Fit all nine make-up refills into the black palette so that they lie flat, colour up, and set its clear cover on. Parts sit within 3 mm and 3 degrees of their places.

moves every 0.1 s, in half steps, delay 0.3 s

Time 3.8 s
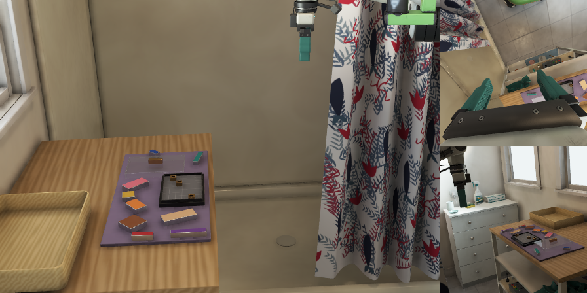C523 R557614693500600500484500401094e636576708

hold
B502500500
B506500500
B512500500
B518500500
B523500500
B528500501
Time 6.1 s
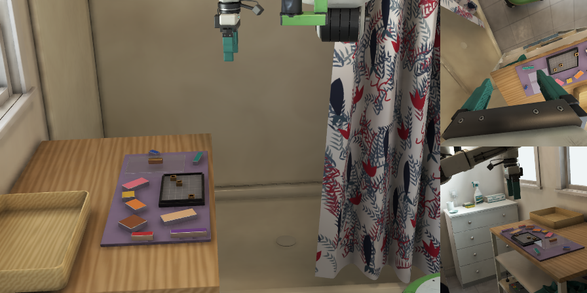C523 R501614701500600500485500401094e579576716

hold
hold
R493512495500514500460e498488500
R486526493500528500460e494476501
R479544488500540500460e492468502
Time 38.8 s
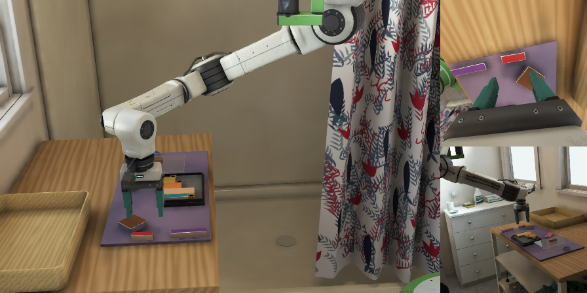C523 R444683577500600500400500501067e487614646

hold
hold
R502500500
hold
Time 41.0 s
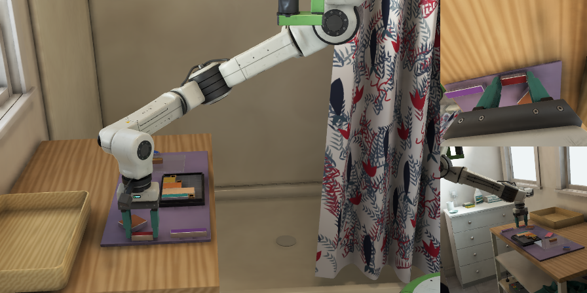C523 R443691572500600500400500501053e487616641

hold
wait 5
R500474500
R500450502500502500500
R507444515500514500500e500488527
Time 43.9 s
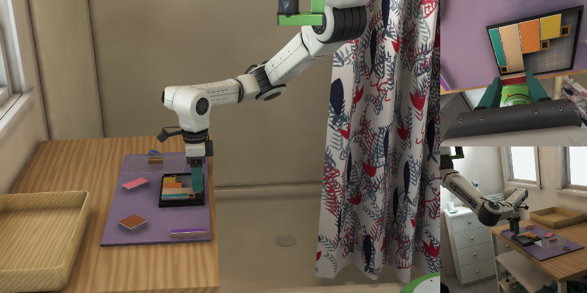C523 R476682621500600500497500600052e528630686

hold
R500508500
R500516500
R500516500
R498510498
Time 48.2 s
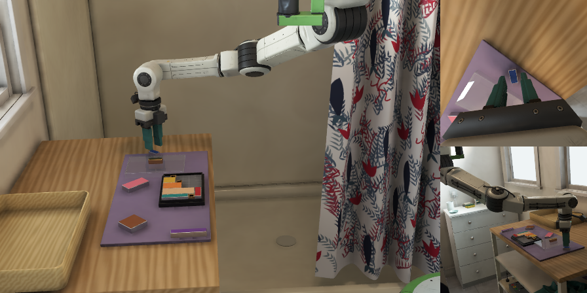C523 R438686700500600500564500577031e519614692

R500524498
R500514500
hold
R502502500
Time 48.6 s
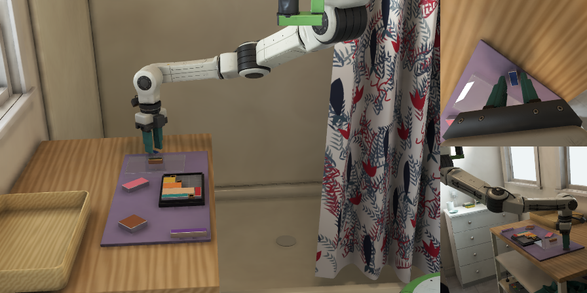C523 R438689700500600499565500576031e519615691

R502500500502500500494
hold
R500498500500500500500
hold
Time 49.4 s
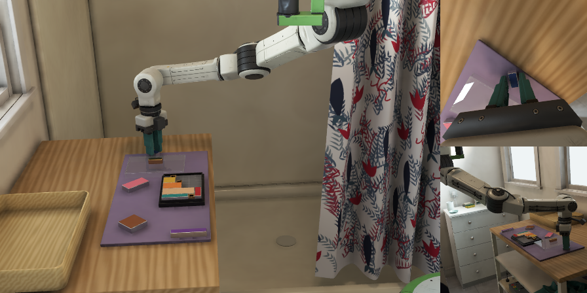C523 R438690700500600500565500576019e519615691

R500500500500500500494
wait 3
R500474500
R501450496500502500500
R506444480500512500500
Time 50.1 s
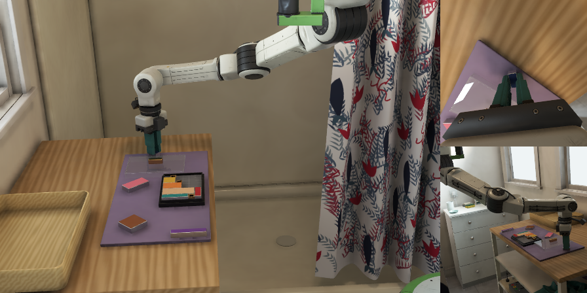C523 R438690700500600500565500576016e518615691

R513456458500522500500
R520470432500532500500e525522503
R524482415498540500500
R527492400498546500500
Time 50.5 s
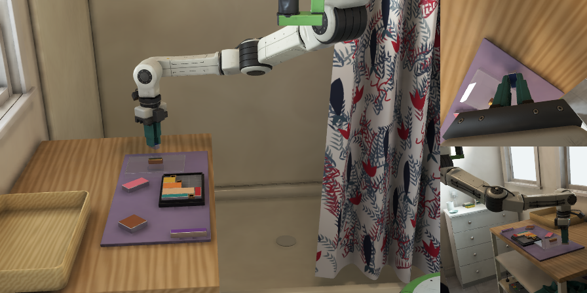C523 R439681695500600500571500571016e522614694

R532498395500550498500
R533500388500550498500
R532500391500548498500
R528506402500546500500
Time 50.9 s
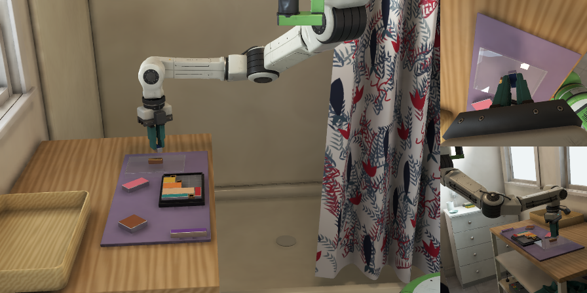C523 R445678676499600500589500545016e526621692

R524514415498542500500
R519518437498532500500
R511516459500520500500e496506491
R506510480500510498500e494494501
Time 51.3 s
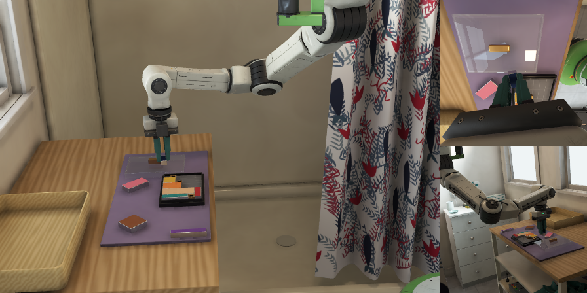C523 R451680655500600500599500513016e527629686

Re497494503
hold
R500500500
hold
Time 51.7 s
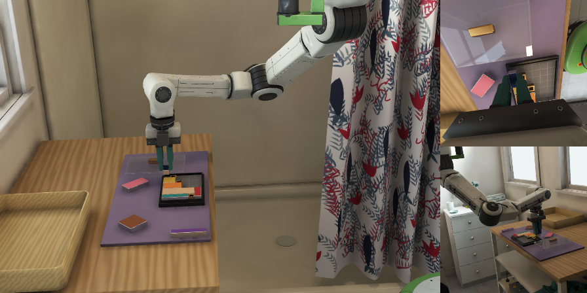C523 R452682649500600500600500503016e527630685

R500504500
R500510500
R502514500
hold
R500504498
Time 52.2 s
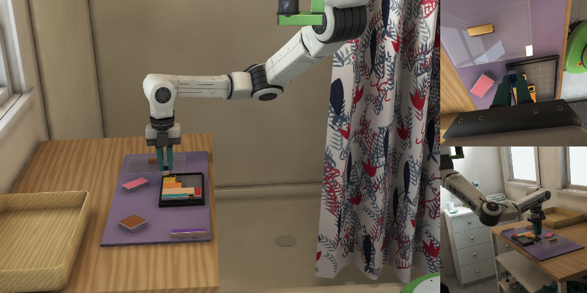C523 R452683649500600500600500504016e527630685

R500504498
R500504500
R502504502
R504504499
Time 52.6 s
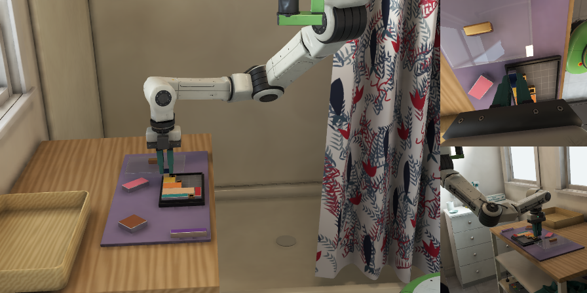C523 R452685649500600500600500504016e527631684

R502506500
R500508500
R498506502
R498504500
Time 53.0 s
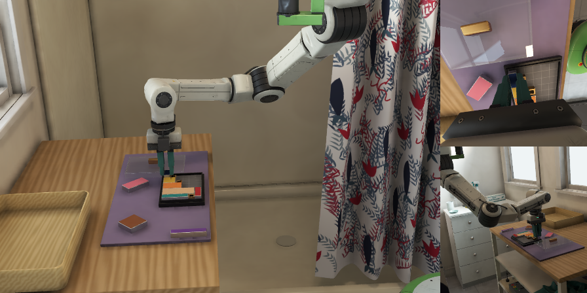C523 R453686649500600500600500504016e528632684

hold
R500500500
hold
hold
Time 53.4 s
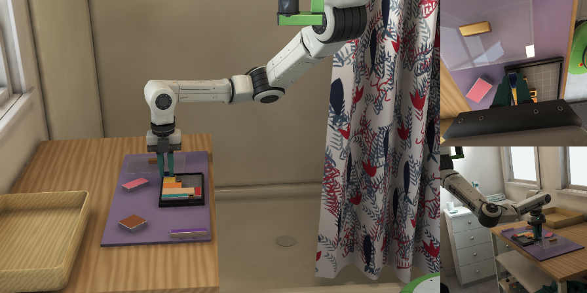C523 R452687649500600500600500504016e528632684

R500498500500502502510
R500498500500502500507
R500500500500500500500
R500500500
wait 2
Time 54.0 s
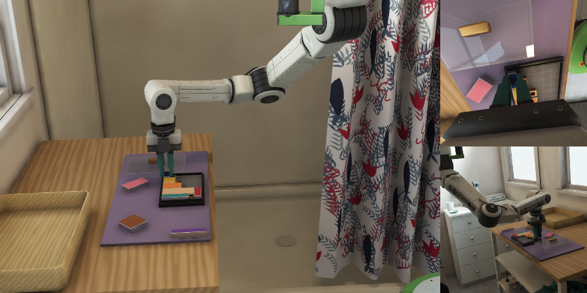C523 R452687649500600500600500503024e528632684

R500490500
R500476500
R497470488500496500540
R491476469500488500540
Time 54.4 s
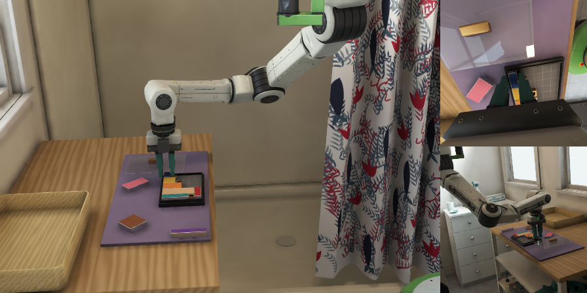C523 R452687649500600500600500503023e528632684

R484486446500478500540
R480492425500470500540
R476496407500466500536
R471498396500464500500
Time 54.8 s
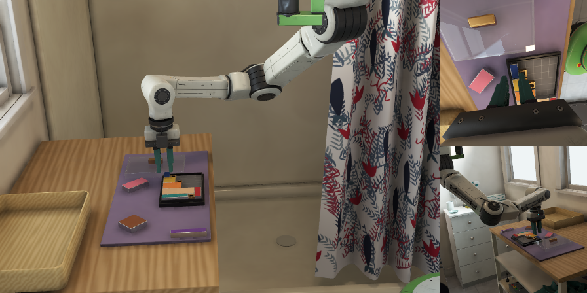C523 R451682643500600500599500511031e523629683

R470498392500464500500
R470500390500462500500
R470500392500462502500
R470500390498462502500
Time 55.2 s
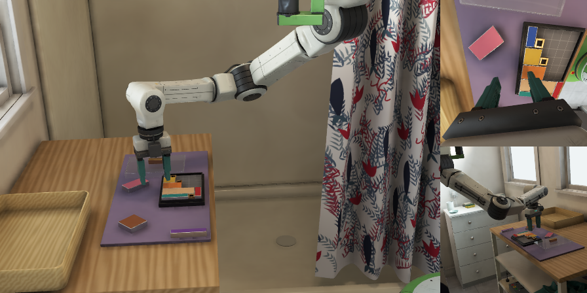C523 R445681623500600500593500536067e510626673

R472502398498464500500
R474512407500468500500
R480518427500474500500
R487520448500480502500
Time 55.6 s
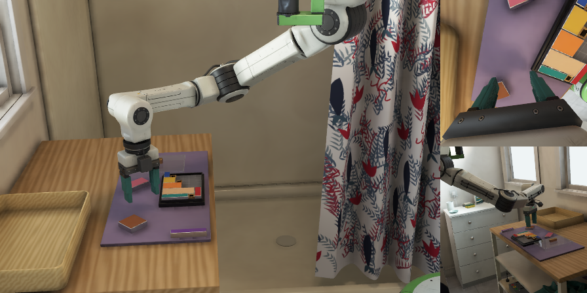C523 R438682600500600500580500560067e497622659

R492516471498488502500
hold
hold
R500498500500500500500
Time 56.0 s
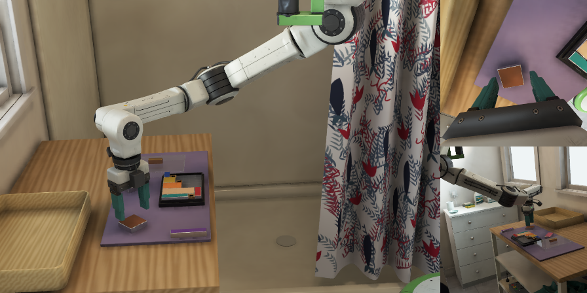C523 R435686588500600500570500572067e492620648

hold
hold
R502512500
R502524500
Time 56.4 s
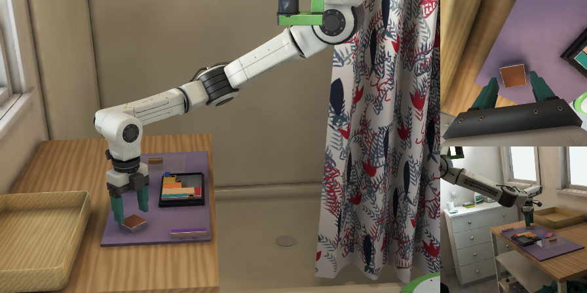C523 R435686588500600500569500572067e491620648

R502526500
R500514500
R500506500
hold
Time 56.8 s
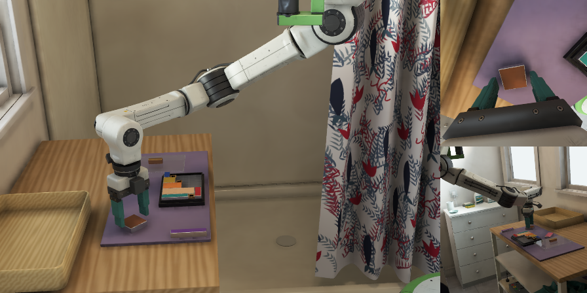C523 R435690588500600500569500572067e492622647

hold
R500498500500500500494
hold
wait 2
R500500500500500500494
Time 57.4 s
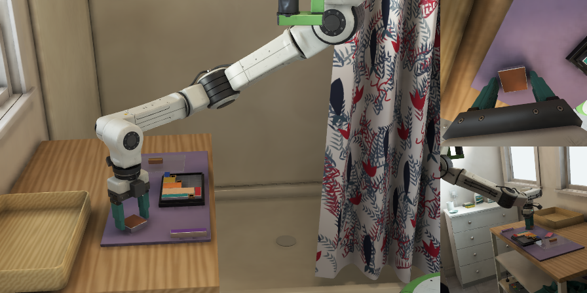C523 R435690588500600500569500572067e492622647

hold
R502500500500500500494
hold
hold
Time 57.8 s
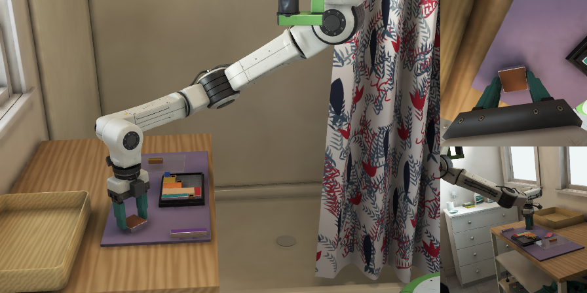C523 R435690588500600500569500572055e492622647

R500498500500500500494
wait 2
R500474500e499498504
R502450502500498500500
R512444516500492500500
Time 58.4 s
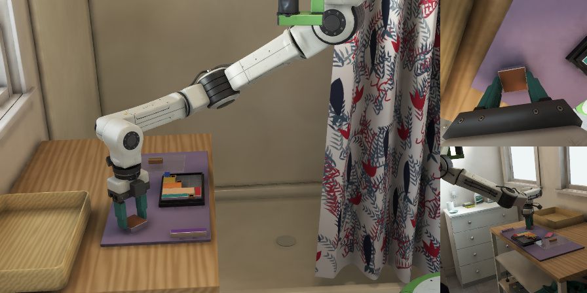C523 R435690588500600500569500572052e492622647

R524454534500482500500
R540470551500474500500
R551482565500468498500
R559494575500464498500
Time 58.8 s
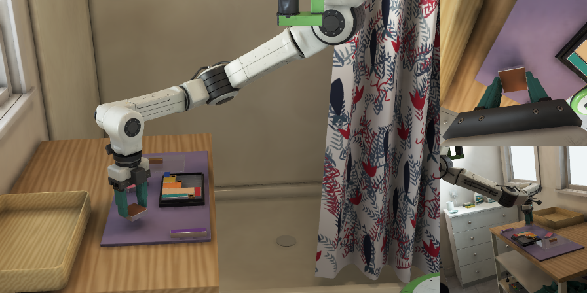C523 R438681591499600500565500576052e493620653

R563498581500462498500
R565500582502460500500
R565500584502460500500
R565500584500460498500
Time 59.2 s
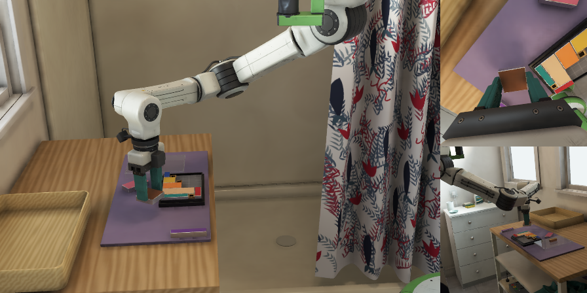C523 R451678608500600500541501591052e503621670

R563500584500462498500e575496572
R557506576500464498500
R551514565500468500500
R537518549500476500500
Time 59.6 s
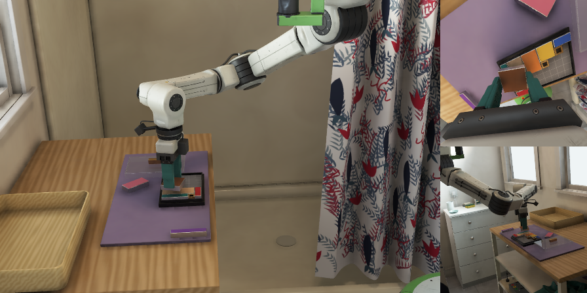C523 R463678623499600500516500599052e517621686

R523516532500484500500
R512510516502492498500
hold
hold
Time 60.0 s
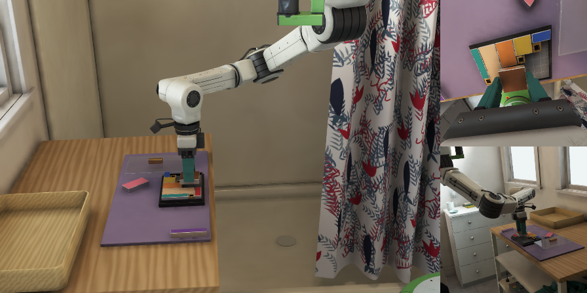C523 R471682634500600500498500600052e528620694

hold
R498506500
R498512500
R500512498
R500506498
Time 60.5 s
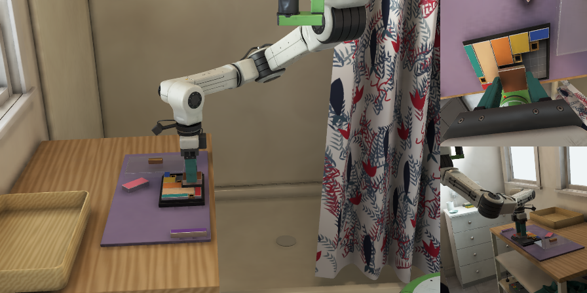C523 R471682635500600500497500600052e528619694

R500504498
R500504500
R500504500
R498504498
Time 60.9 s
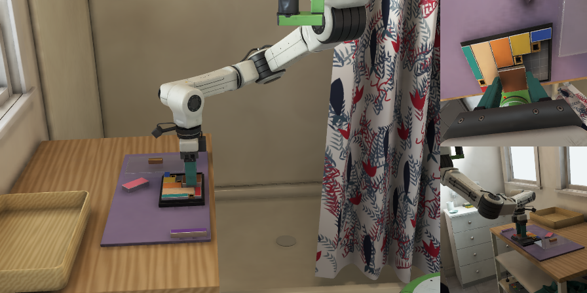C523 R471684634500600500497500600052e528620694

R498504498
R500504498
hold
hold
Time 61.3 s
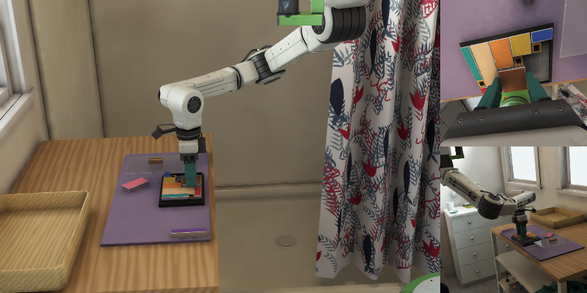C523 R471686634500600500497500600052e528621693

R500500500
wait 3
R502500500500498500510
R502500500500498500507
R500498500
hold
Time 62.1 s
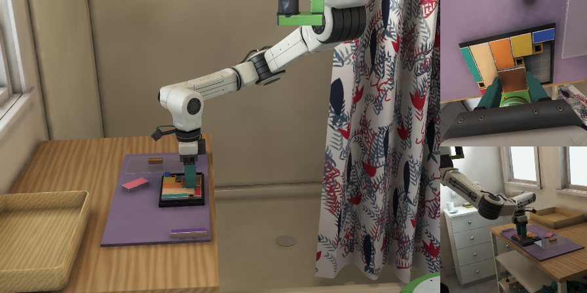C523 R471686634500600500497500600052e528621693

R500490500
R500476500
R492472502500496502500
R477480505500486500500
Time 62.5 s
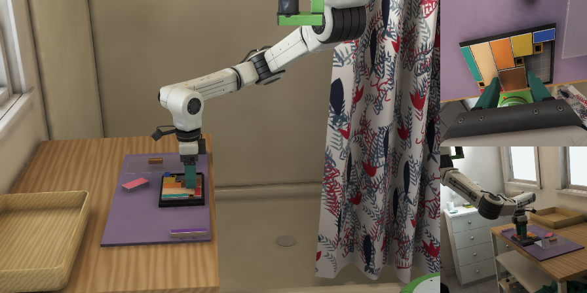C523 R471686634500600500496500600059e528620693

R457490509500476500494
R437496514500470500500
R424498517500464500500e455480483
R416498518500460500500
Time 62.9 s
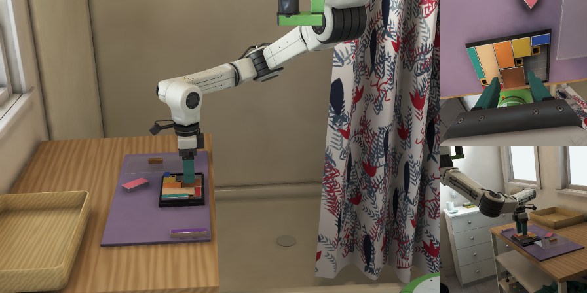C523 R466681635500600500487500599059e524617694

R412498519500460500500
R410498520498460502496
R416504518498460502500
R426512516500464502500
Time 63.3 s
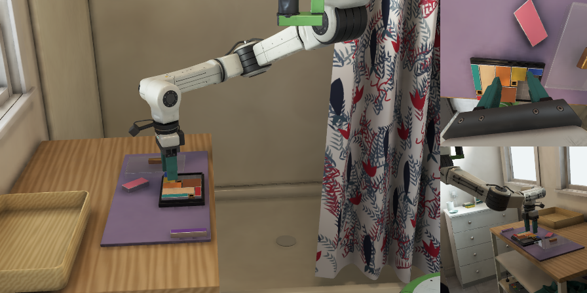C523 R451681638501600500464500593053e513611689

R439518513500470502500
R457520509500478502500
R477516507500486500500
R490510502
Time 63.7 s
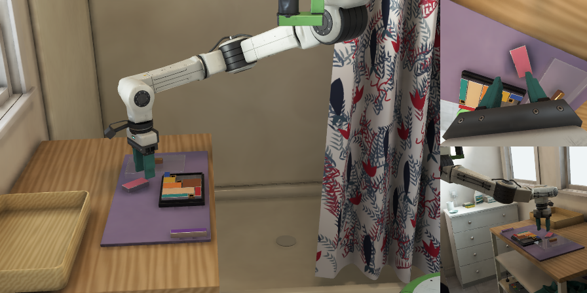C523 R434683642500600500440500580049e504608682

R498502500
hold
hold
R500512500
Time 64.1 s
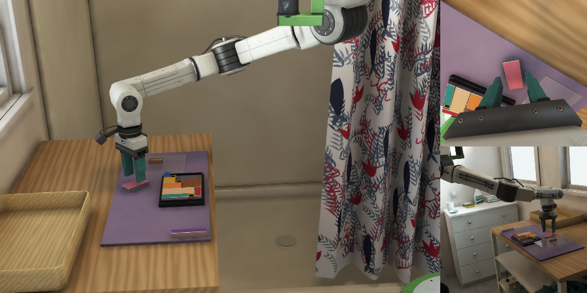C523 R430686643501600500433501575049e502608679

R500524500
R502524500
R502516502
hold
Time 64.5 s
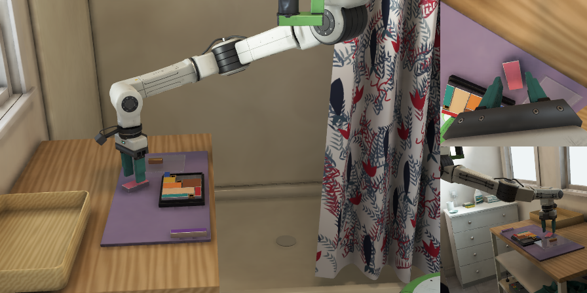C523 R430687643500600500434500575049e502610679

R500502500
hold
R500498500500500502494
hold
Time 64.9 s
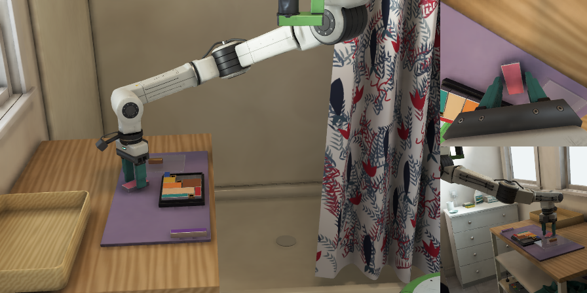C523 R430690643500600500434500575049e502611678

R500500500500500500500
R500500500
hold
R500498500500500500494
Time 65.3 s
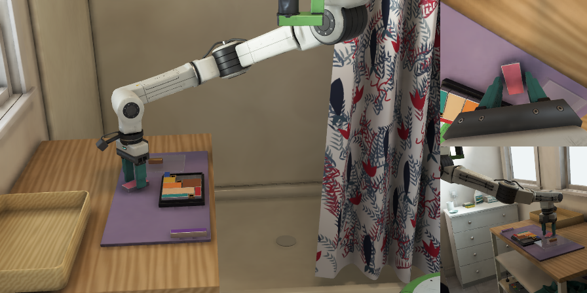C523 R430690643500600500434500575049e502611678

hold
R500500500500500500494
hold
R502500500500500500494
